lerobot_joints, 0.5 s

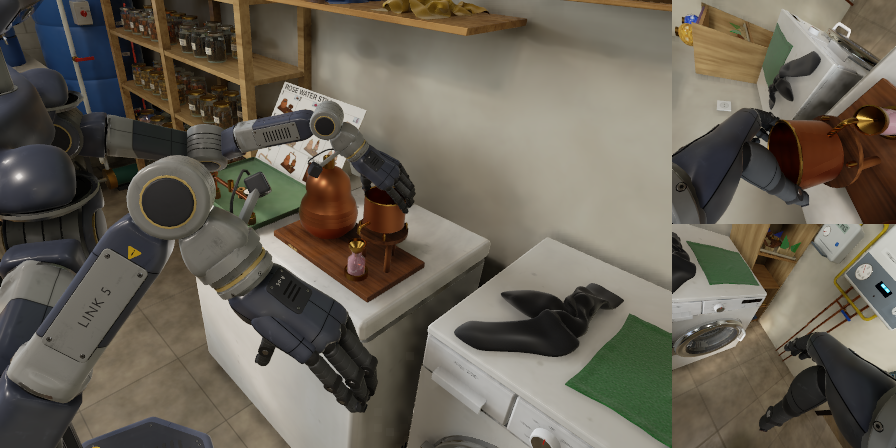R joints 102 79 -43 109 67 -106 34, 312 -528 316, 5 1 -100, 71 -70 3, 96, tips 15 -12 123, 21 106 124, 4 106 125, -13 107 122, -28 104 102. L joints -7 77 -46 40 44 -60 -43, 722 -59 197, 47 22 -85, -37 93 3, 95, tips 16 12 123, 21 -101 125, 4 -97 126, -13 -93 122, -27 -91 109. Torso joints 600. Base. Camera 169 -837 712, 40 75 -53, 89 -46 2
{"right_j1.pos": 102.0, "right_j2.pos": 79.3, "right_j3.pos": -43.2, "right_j4.pos": 108.7, "right_j5.pos": 66.6, "right_j6.pos": -106.3, "right_j7.pos": 33.7, "right_grip.pos": 100, "right_thumb_x.pos": 15.0, "right_thumb_y.pos": -12.0, "right_thumb_z.pos": 123.1, "right_index_x.pos": 21.1, "right_index_y.pos": 105.6, "right_index_z.pos": 124.2, "right_middle_x.pos": 4.0, "right_middle_y.pos": 106.3, "right_middle_z.pos": 125.3, "right_ring_x.pos": -12.5, "right_ring_y.pos": 106.7, "right_ring_z.pos": 121.6, "right_little_x.pos": -28.1, "right_little_y.pos": 104.4, "right_little_z.pos": 102.2, "left_j1.pos": -7.4, "left_j2.pos": 77.5, "left_j3.pos": -45.6, "left_j4.pos": 40.2, "left_j5.pos": 43.5, "left_j6.pos": -60.4, "left_j7.pos": -42.6, "left_grip.pos": 99, "left_thumb_x.pos": 15.6, "left_thumb_y.pos": 11.7, "left_thumb_z.pos": 123.0, "left_index_x.pos": 21.2, "left_index_y.pos": -100.7, "left_index_z.pos": 124.8, "left_middle_x.pos": 3.9, "left_middle_y.pos": -96.9, "left_middle_z.pos": 125.5, "left_ring_x.pos": -12.7, "left_ring_y.pos": -92.7, "left_ring_z.pos": 122.1, "left_little_x.pos": -27.4, "left_little_y.pos": -91.0, "left_little_z.pos": 108.6, "t1.pos": 599.6, "forward.pos": 0.0, "left.pos": 0.0, "turn_left.pos": 0.0}

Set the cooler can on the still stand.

{"right_j1.pos": 102.0, "right_j2.pos": 79.3, "right_j3.pos": -43.2, "right_j4.pos": 108.7, "right_j5.pos": 66.6, "right_j6.pos": -106.3, "right_j7.pos": 33.7, "right_grip.pos": 100, "right_thumb_x.pos": 14.9, "right_thumb_y.pos": -12.0, "right_thumb_z.pos": 123.1, "right_index_x.pos": 21.1, "right_index_y.pos": 105.6, "right_index_z.pos": 124.3, "right_middle_x.pos": 3.9, "right_middle_y.pos": 106.3, "right_middle_z.pos": 125.3, "right_ring_x.pos": -12.6, "right_ring_y.pos": 106.7, "right_ring_z.pos": 121.6, "right_little_x.pos": -28.2, "right_little_y.pos": 104.3, "right_little_z.pos": 102.2, "left_j1.pos": -7.2, "left_j2.pos": 76.2, "left_j3.pos": -45.7, "left_j4.pos": 40.6, "left_j5.pos": 43.1, "left_j6.pos": -59.5, "left_j7.pos": -42.6, "left_grip.pos": 83, "left_thumb_x.pos": 13.6, "left_thumb_y.pos": -20.3, "left_thumb_z.pos": 127.0, "left_index_x.pos": 19.5, "left_index_y.pos": -82.5, "left_index_z.pos": 127.6, "left_middle_x.pos": 5.0, "left_middle_y.pos": -77.2, "left_middle_z.pos": 124.1, "left_ring_x.pos": -11.8, "left_ring_y.pos": -91.5, "left_ring_z.pos": 122.4, "left_little_x.pos": -27.4, "left_little_y.pos": -91.3, "left_little_z.pos": 108.5, "t1.pos": 599.7, "forward.pos": 0.0, "left.pos": 0.1, "turn_left.pos": 0.0}
